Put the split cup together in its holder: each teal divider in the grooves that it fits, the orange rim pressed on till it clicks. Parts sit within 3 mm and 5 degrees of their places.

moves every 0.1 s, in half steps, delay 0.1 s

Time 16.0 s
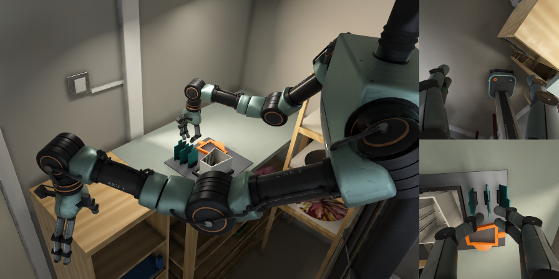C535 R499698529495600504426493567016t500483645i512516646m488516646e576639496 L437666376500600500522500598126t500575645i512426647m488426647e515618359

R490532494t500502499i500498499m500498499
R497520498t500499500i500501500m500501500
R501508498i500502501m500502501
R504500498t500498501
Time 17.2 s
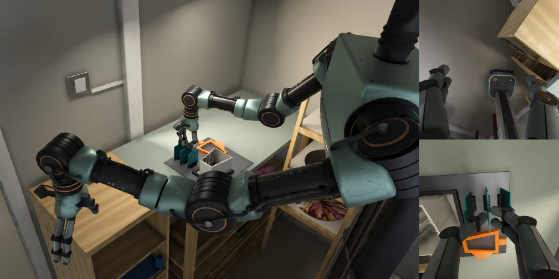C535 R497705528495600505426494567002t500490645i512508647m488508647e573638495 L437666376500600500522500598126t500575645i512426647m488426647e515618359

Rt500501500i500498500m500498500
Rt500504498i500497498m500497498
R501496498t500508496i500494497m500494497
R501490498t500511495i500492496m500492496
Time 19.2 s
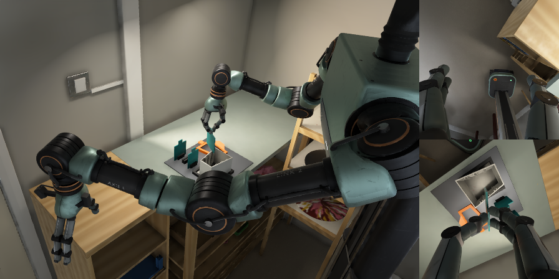C535 R524679519495600497413494452000t500491645i512507647m488507647e605636511 L437666376500600500522500598126t500575645i512426647m488426647e515618359

R534502488500434500500
R531510489500458500500
R529516488500482500500
R520512491
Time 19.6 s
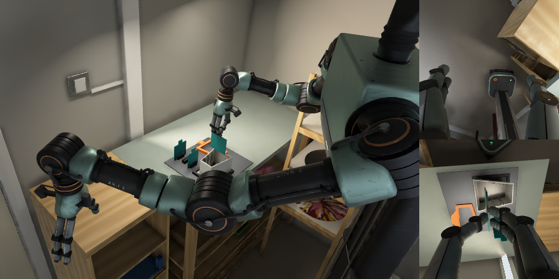C535 R531681517496600496433494426000t500491645i512507647m488507647e612633514 L437666376500600500522500598126t500575645i512426647m488426647e514617359

R509502497
hold
hold
R505502496496500502500
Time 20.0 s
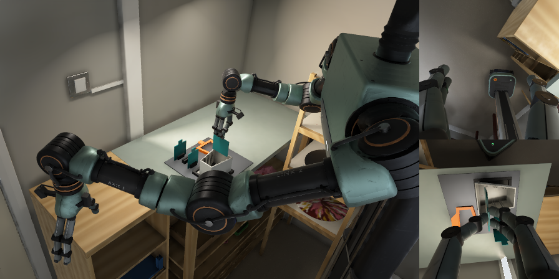C535 R532682517496600496433494426000t500491645i512507647m488507647e613633514 L437666376500600500522500598126t500575645i512426647m488426647e514617359

R506508494494500506500
R507514497
R504520498
R502532497
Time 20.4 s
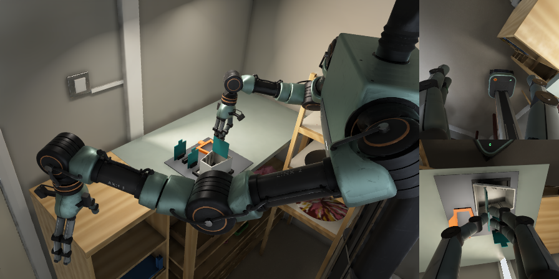C535 R532685516494600493433490426000t500491645i512507647m488507647e616632514 L437666376500600500522500598126t500575645i512426647m488426647e515618359

R502544497
R502554497
R502556497
R504550498
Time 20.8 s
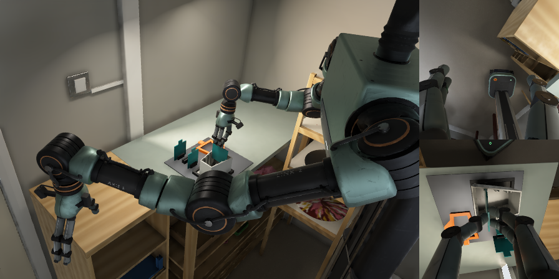C535 R532694516494600493433490426000t500491645i512507647m488507647e615636510 L437666376500600500522500598126t500575645i512426647m488426647e514617359

R503544499
R503532499501500503500
R502520497
R502508497
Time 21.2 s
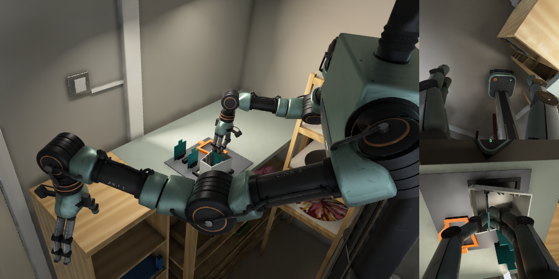C535 R532703516493599493433490426000t500491645i512507647m488507647e615640505 L437666376500600500522500598126t500575645i512426647m488426647e515618359

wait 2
R501498498t500507497i500494497m500494497
Rt500503499i500498499m500498499
Rt500499500i500501500m500501500
R500496496t500498500i500502500m500502500
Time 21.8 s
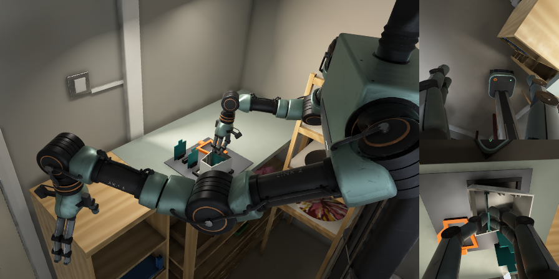C535 R532704516493599493433490426000t500491645i512507647m488507647e615640504 L437666376500600500522500598126t500575645i512426647m488426647e514617359

R499492497t500497500i500503500m500503500
R499484497t500497500i500503500m500503500
R494464501
R487450506500504500500
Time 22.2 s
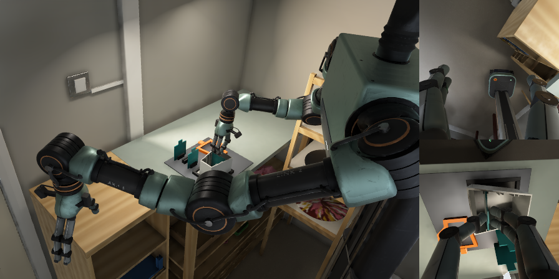C535 R532703516493599493433490426005t500488645i512510647m488510647e615640505 L437666376500600500522500598126t500575645i512426647m488426647e514617359

R472460513501528498500i500502500m500502500
R460482517499554497500
R448496521499568497500
R438498527501572498500
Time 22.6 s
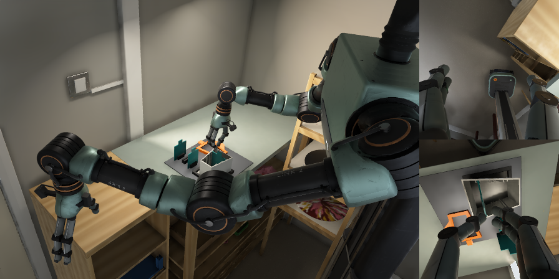C535 R526696519492600494420490441008t500487645i512512647m488512647e609640506 L437666376500600500522500598126t500575645i512426647m488426647e514617359

R434500529501572498500
R434500529501574498500
R434498529501574498500
R435498527501572498500
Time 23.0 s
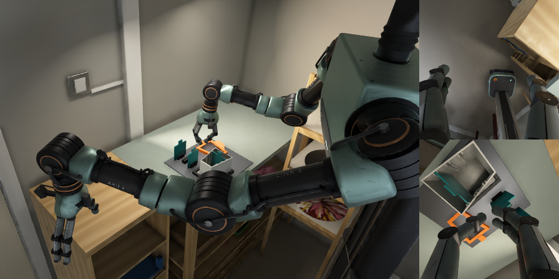C535 R512696525492600498401492489009t500487645i512512647m488512647e593641502 L437666376500600500522500598126t500575645i512426647m488426647e515618359

R435498527501570498500
R437498528501572498500
R443498525501568498500
R451500521501562498500
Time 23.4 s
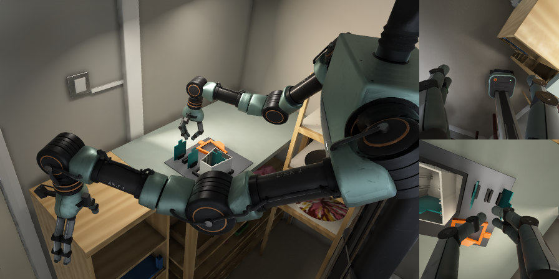C535 R498696532494600502409494540009t500487645i512512647m488512647e576637499 L437666376500600500522500598126t500575645i512426647m488426647e515618359

R464510515502542501500
R480518509502520501500
R493512503
hold
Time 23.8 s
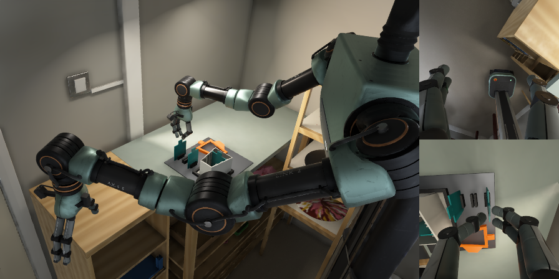C535 R490699536496600504426495567009t500487645i512512647m488512647e563630498 L437666376500600500522500598126t500575645i512426647m488426647e515618359

hold
R504498498
R504500498t500497500i500503500m500503500
R502512497
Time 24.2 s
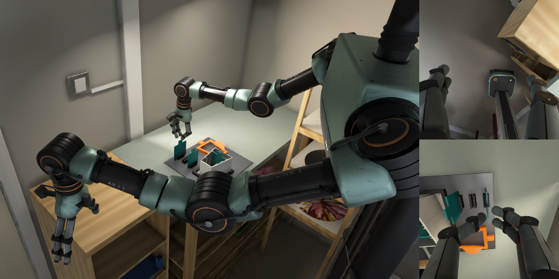C535 R490700536496600504426494567009t500487645i512512647m488512647e563631498 L437666376500600500522500598126t500575645i512426647m488426647e515618359

R502524497501498503500
R502524497
R505516496
R504506498
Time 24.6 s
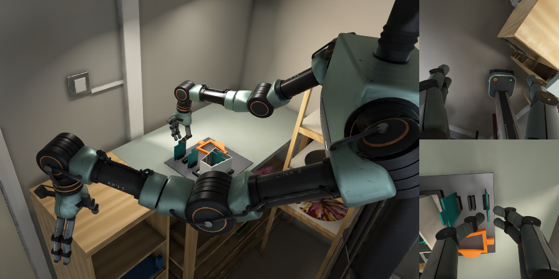C535 R490704535495600504426493567014t500484645i512515647m488515647e563631497 L437666376500600500522500598126t500575645i512426647m488426647e515618359

hold
hold
hold
Rt500505500i500494500m500494500
hold
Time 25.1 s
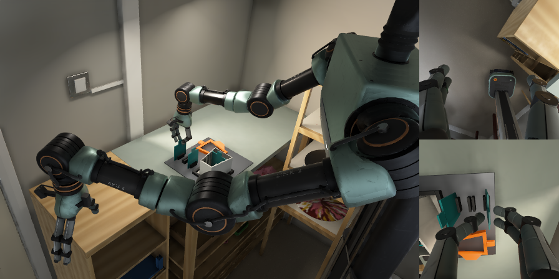C535 R490705535495600504426493566013t500485645i512514647m488514647e563631497 L437666376500600500522500598126t500575645i512426647m488426647e515618359

Ri500494500m500494500
Rt500505500i500494499m500494499
Rt500505500i500494499m500494499
Ri500495500m500495500
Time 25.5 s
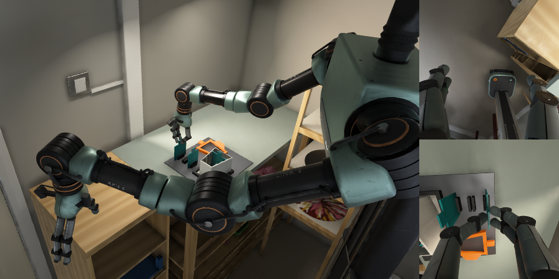C535 R490705535495600504426493566001t500490646i512508647m488508647e563631497 L437666376500600500522500598126t500575645i512426647m488426647e515618359

Rt500502499i500498499m500498499
R503496499t500506496i500496497m500496497
R503492499t500510494i500493496m500493496
R501486498
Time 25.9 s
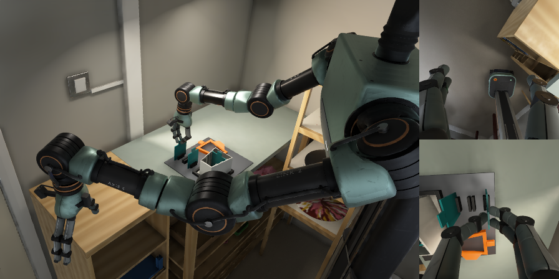C535 R490705535495600504426493566000t500491645i512507646m488507646e563631497 L437666376500600500522500598126t500575645i512426647m488426647e515618359

R502470497i500493497m500493497
R504446498t500509496
R507420497
R512398493
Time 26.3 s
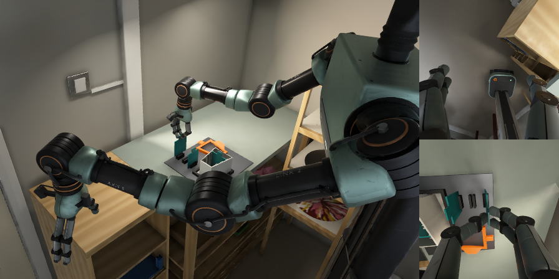C535 R490695535495600505426493567000t500491644i512507646m488507646e566632498 L437666376500600500522500598126t500575645i512426647m488426647e515618359

R521400485498488499500
R536430478498464499500
R547462471501442498500
R555482466501430498500
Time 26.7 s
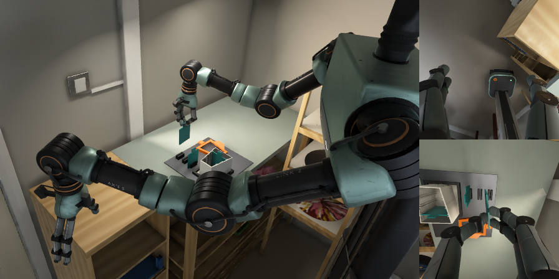C535 R496679531494600504412493548000t500491644i512507646m488507646e574635501 L437666376500600500522500598126t500575645i512426647m488426647e515618359

R559492464498426499500
R563496462498424499500
R564498463500424500500
R565500461500424500500
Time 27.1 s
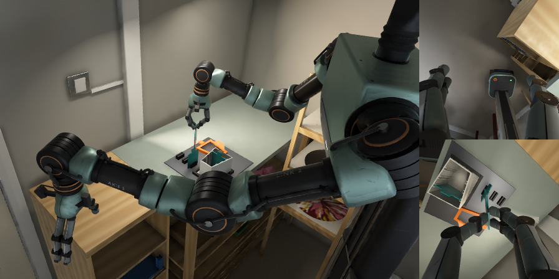C535 R507679525493600501400493503000t500491644i512507646m488507646e584638503 L437666376500600500522500598126t500575645i512426647m488426647e515618359

R566500459500424500500
R564498460498424499500
R555498466498426499500
R541500474500430500500
